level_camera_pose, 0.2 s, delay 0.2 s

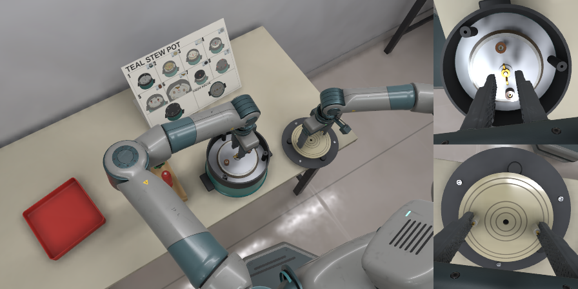R 359 1179 578, 0 100 0, -86 0 -51, 101. L 71 1065 476, 0 100 0, -48 0 88, 30. Base. Camera 1227, 0 91 42, 100 0 0
R590795394500600500414500449101 L518766369500600500452500588030 B500500500

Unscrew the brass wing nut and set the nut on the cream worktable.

R590795394500600500414500449091 L518773369499600499449500586000
